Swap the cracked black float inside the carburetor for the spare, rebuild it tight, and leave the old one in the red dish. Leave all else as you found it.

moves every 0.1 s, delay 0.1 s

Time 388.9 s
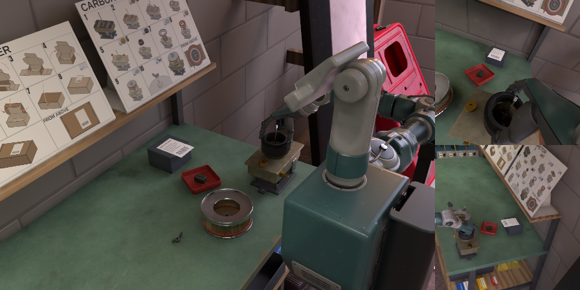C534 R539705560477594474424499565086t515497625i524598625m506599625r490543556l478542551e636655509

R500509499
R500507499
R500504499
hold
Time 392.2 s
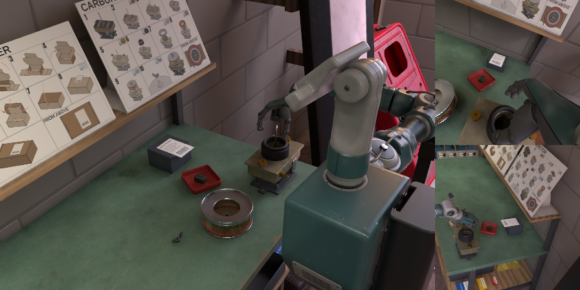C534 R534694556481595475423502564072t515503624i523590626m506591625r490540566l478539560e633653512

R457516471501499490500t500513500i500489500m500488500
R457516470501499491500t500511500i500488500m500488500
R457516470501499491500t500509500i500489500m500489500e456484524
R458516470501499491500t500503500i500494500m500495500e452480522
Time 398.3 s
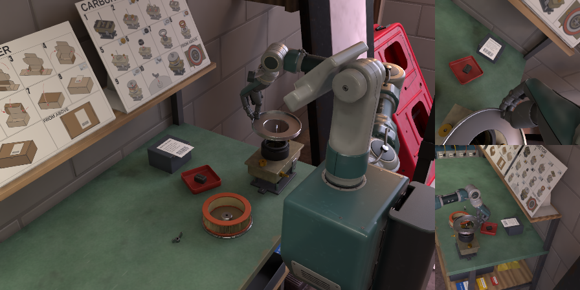C534 R523690573518597485426524563000t514540625i524551625m506553625r490543556l478542551e607639528

R500528498
R500514498
hold
hold
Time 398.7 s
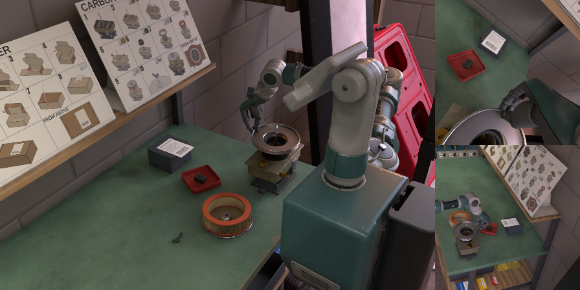C534 R523701572518597485426524563000t514540625i524551625m506553625r490543556l478542551e607642528

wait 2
R500501497499500499500
R501503496
R501505496499500499500
R501505497
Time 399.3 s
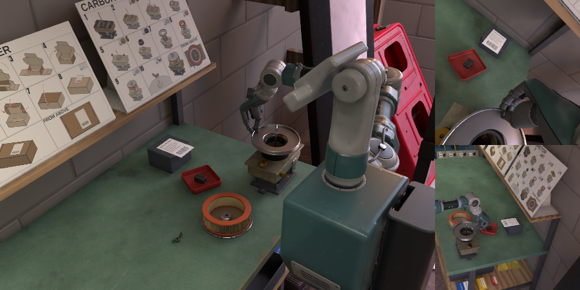C534 R523702572519597484426525563000t514540625i524551625m506553625r490543556l478542551e607642528

R500505498
R500505498
R500506499
R500506499
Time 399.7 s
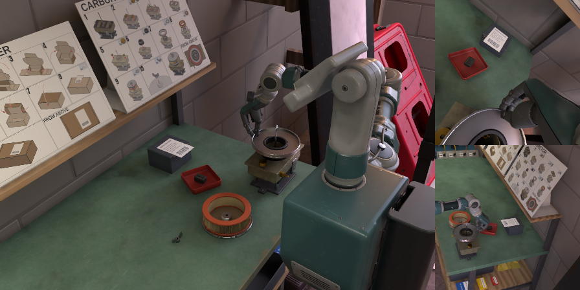C534 R523705572519597484426525563000t514540624i524551625m506553625r490543556l478542551e607643528

hold
R500501498
hold
hold
hold
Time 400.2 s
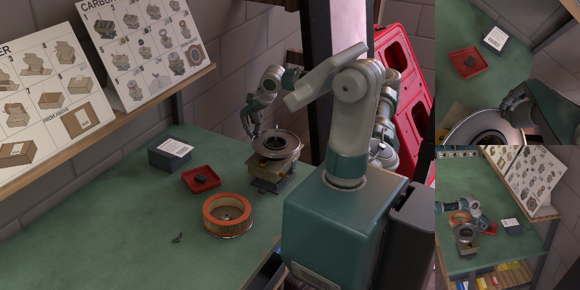C534 R523706572519597483426525563000t514541624i524551625m506553625r490543556l478542551e606643528

Rt504529486i497488494m499486492
Rt501505498i499498499m500497499
Rt500499500i500501500m501501500
Rt500499500i499502500m501501500
Rt500499500i500502500m500502500
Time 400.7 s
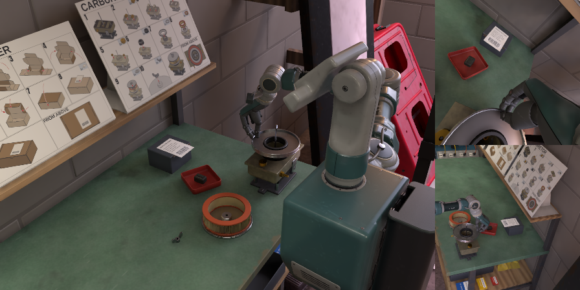C534 R523706572519597483426525563000t514538625i524553625m506555626r490543556l478542551e606643528

Rt500498500i500502500m500502500
Rt501493499i500507500m500507499r500498502l500499502
Rt501486499i500512500m500512499r500499504l500499503
Rt501480499i500517501m500516500r500497504l501497504
Rt501480499i500514501m500513501r500499506l501499505
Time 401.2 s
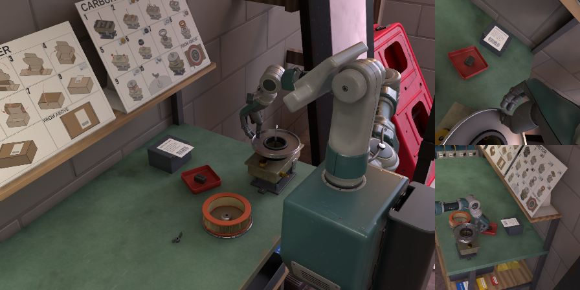C534 R523706572519597483426526563014t514532624i524560625m506562625r490542558l478541553e606643528

Rt500492500m500507500r500500504
Rt500500501m500502500r500500504l500500503
Rt500504501
Rr500500502l500500502
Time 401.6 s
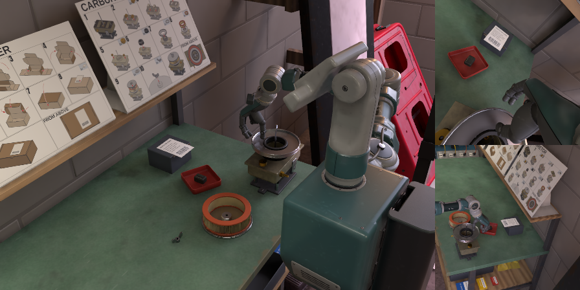C534 R523706572519597483426525563043t515516624i524574626m506574625r490541564l479539558e606643528

hold
Rr500500501
R500495498
R500486498
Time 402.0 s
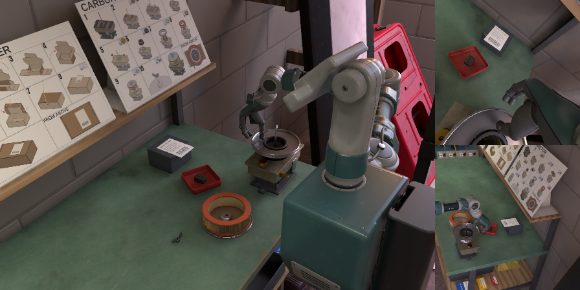C534 R523706572519597483426525563040t515519624i524574626m506574625r490541566l478539559e606643528

R499479495
R494479488501500501500
R486486479502500502500
R479499469502500502500e496495501
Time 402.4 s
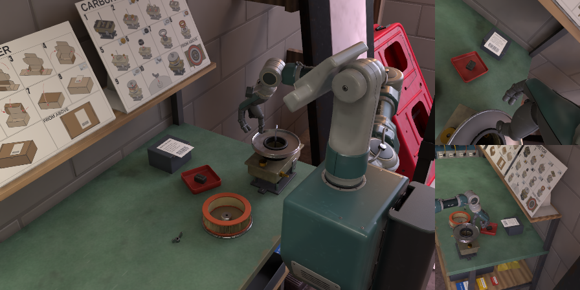C534 R521698569518597485426524563040t515519624i524574626m506574625r490540566l478539560e607642528

R474510462502500503500
R472514460503500504500
R472516459503500503500
R472515459503500503500
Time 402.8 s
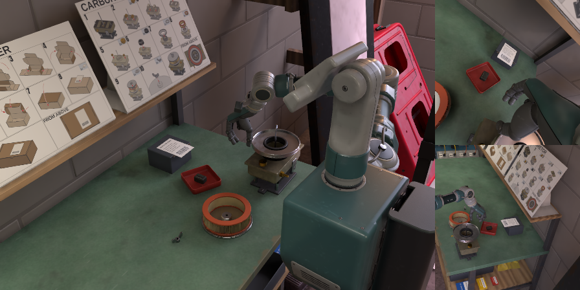C534 R510703553514598489425518564040t515519624i524574626m506574625r490540566l478539560e604641529

R472514460503500504500
R473514460503500504500e478499506
R473514460503500504500e474498506
R473515459502500504500e468499505
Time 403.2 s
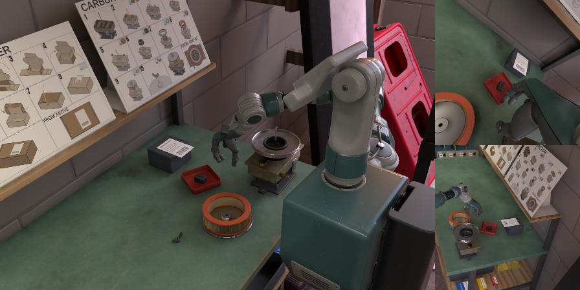C534 R498709536509599493424511565040t515519624i524574626m506574625r490540566l478539560e595641531

R474517461502501503500
R478522467502501503500
R484525476502500502500
R492525488
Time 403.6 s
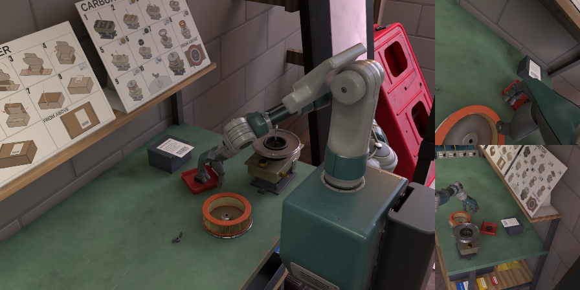C534 R488718522504600497425506565040t515519624i524574626m506574625r490540566l478539560e581642533

R498520496
R501510499
hold
hold
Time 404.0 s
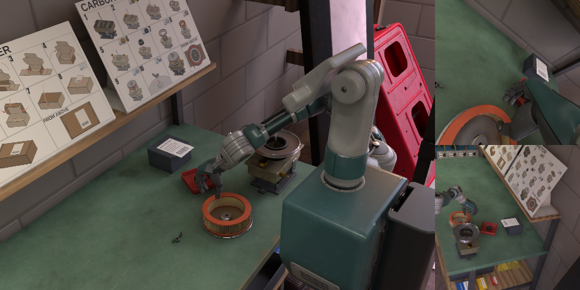C534 R487725520504600497424505565040t515519624i524574626m506574625r490540566l478539560e576646534

R500506499
R500513499
R500516499
R500516499
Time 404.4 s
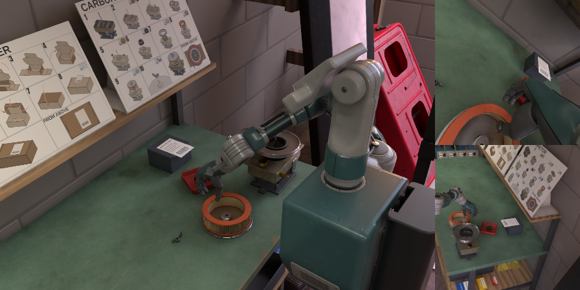C534 R487729520504600497424505565040t515519624i524574626m506574625r490540566l478539560e576647534

R500515500e496504501
R500514500
R499508499
hold
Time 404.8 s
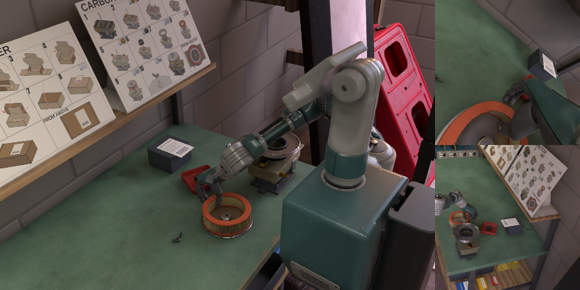C534 R486735521504600497424505565040t515519624i524574626m506574625r490540566l478539560e574650534

hold
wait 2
Rt500503500i500495499m500497500
Rt500505500i500493499m500495500
Rt500505500i500494500m500495500
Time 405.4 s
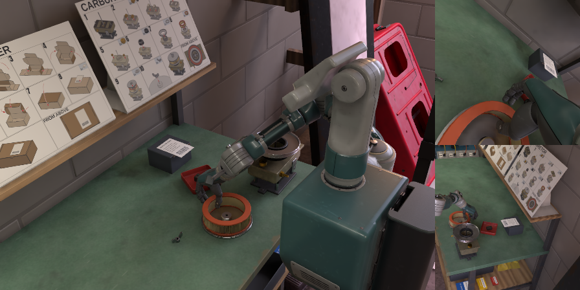C534 R486735521504600497424505565037t515520624i524571625m506573625r490540566l478539560e573650534

Rt500504500i500496500m500495500
Rt500504500i500496500m500495500
Rt500504500i500495500m500495500
Rt500504500i500495500m500495500
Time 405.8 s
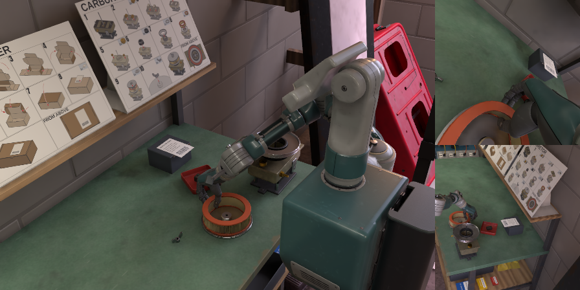C534 R486735521504600497424505565025t515526624i524565625m506566625r490540566l478539560e573650534

Rt500505500i500495500m500495500
Rt500505500i500495500m500495500
Rt500505500i500495500m500495500
Rt500505500m500495500
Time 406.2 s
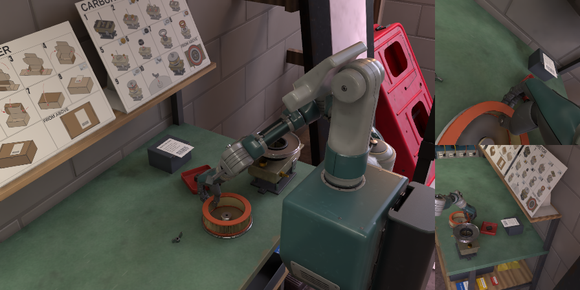C534 R486735521504600497424505565014t515531625i524559626m506560625r490540566l478539560e573650534

Rt500502499i500498499m500499499
R501500498t501512496i498494498m500495497r500500499l501500499
Rt502523492i498489496m499491495r500500497l501500497
R500498499t503529488i497486494m499487494
R500487499r500500497l501500497
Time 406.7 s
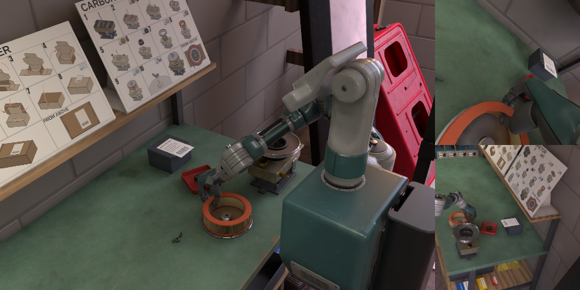C534 R486735521504600497424505565010t515533624i524558626m506558625r490540565l479539558e574650534

R500474499i497485494m500487494r500500497l500500498
R501461498l500500498
R501451498r500500497l500500498e512478499
R501447499e512475498
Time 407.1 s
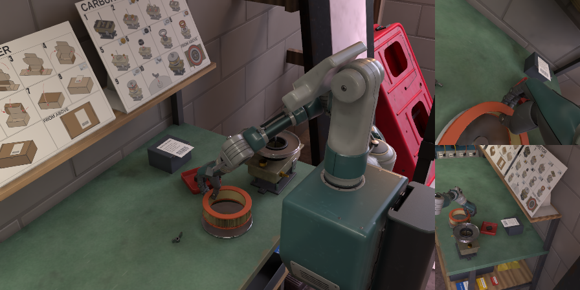C534 R486725521504600497424505565009t515533624i524557625m507558625r490540561l479539555e576646534

R503447501500500500500t503528488r500501497l500501498e514478497
R508449506e520481496
R513452513500500501500
R519458521501500501500r499501498l500501498
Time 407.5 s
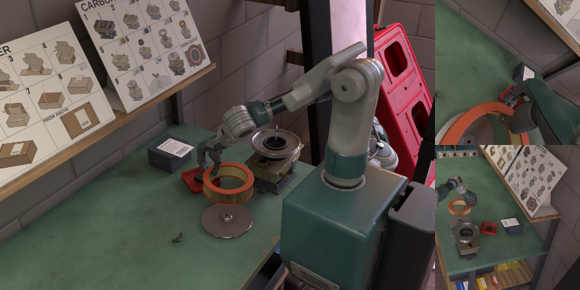C534 R488703522503600497424504565009t515533624i525557625m507558625r490541558l479540553e583636533

R525464527
R528471532501500501500
R530476534502500502500t504528488r500502499l500501500
R531479535
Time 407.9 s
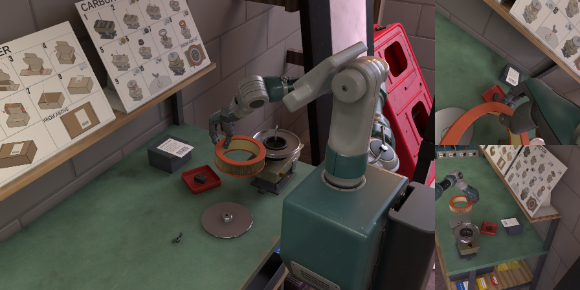C534 R498687534501600499424502565009t515533624i525557625m507558625r490542556l478541551e599636530

R531479536502500501500
R531479536502500501500
R532479536502500501500
R532479535502500501500
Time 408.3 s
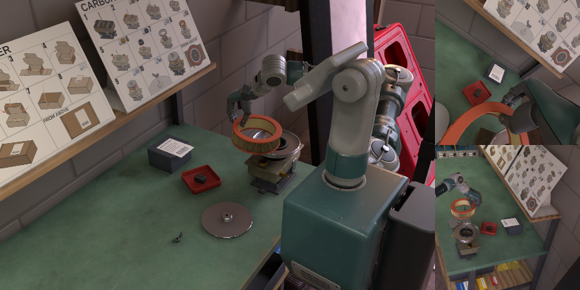C534 R511678550499600501424498565009t516533624i525557625m507558625r490543556l478542551e612641525

R532483535502500501500
R529497532502500501500
R524513527501500501500
R514531516
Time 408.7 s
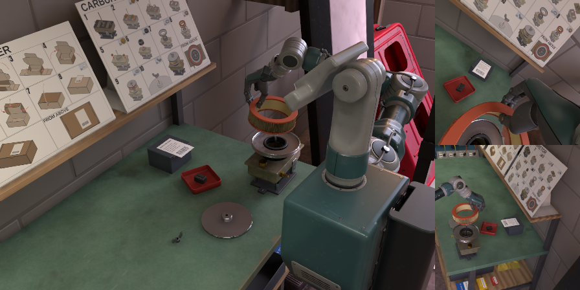C534 R524673566496600504424495565009t516533624i525557625m507558625r490543556l478542551e620644522

R505541506
R500538500501500500500
R500527498
R500513497
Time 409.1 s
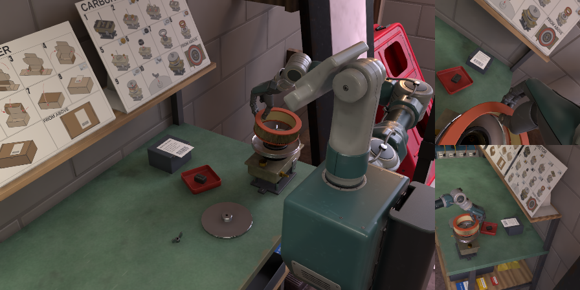C534 R528688571496600504424495565009t516533624i525557625m507558625r490543556l478542551e623648520

hold
hold
hold
R498502499
R497506498
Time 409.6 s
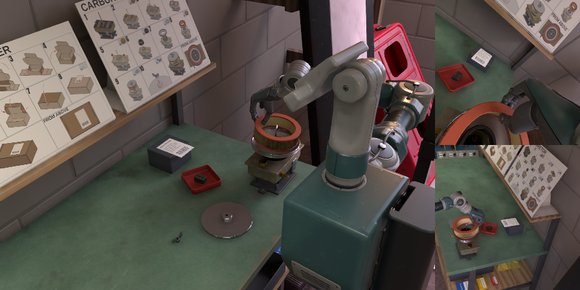C534 R528692571496600504424494565009t516533624i525557625m507558625r490543556l478542551e624648519

R498507498
R500506497
R501505497499500499500
R501506498499500498500
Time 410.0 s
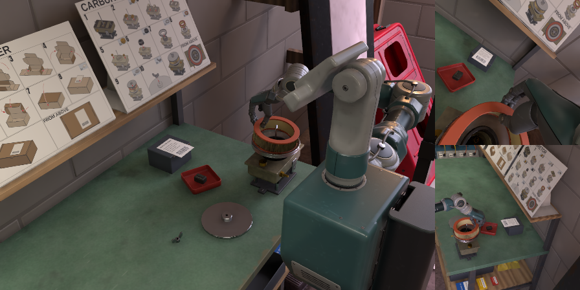C534 R527695571496600504424494565009t516533624i525557625m507558625r490543556l478542551e623648520

R499507499498500496500
R498507500497500495500
R497507500497500495500
R497507500497500495500t505528488
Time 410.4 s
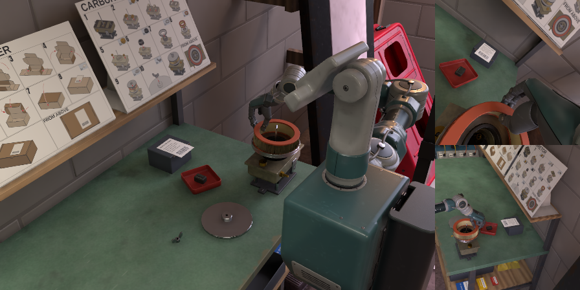C534 R527698571501600501424500565009t516533624i525557625m508558625r490543556l478542551e621648521

R499504499
hold
R501500498500500499500
hold
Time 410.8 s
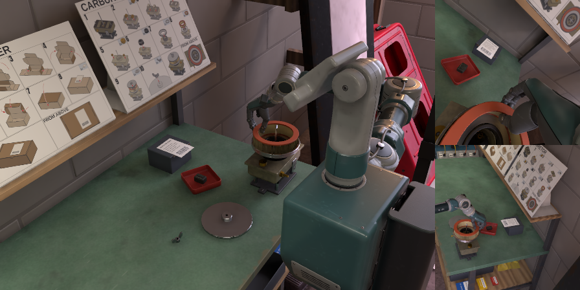C534 R527700571505600498424505565009t516533624i525557625m508558625r490543556l478542551e618647523

hold
R500500499
R501500500
hold
hold
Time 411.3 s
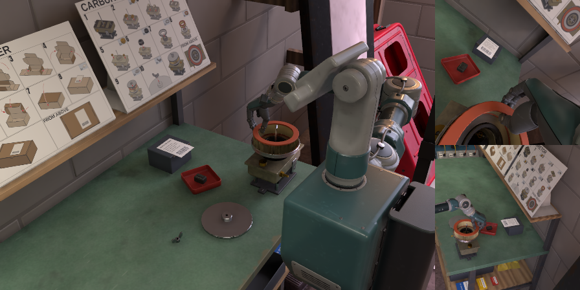C534 R527700571506600498424506565009t516533624i525557625m508558625r490543556l478542551e618647523

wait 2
Rt502515495i498493497m499493497
Rt499500500i500499500m500499500
Rt500499500i500501500m500501500
Rt500499500i500502500m500502500
R500499498t500499500i500502500m500502500
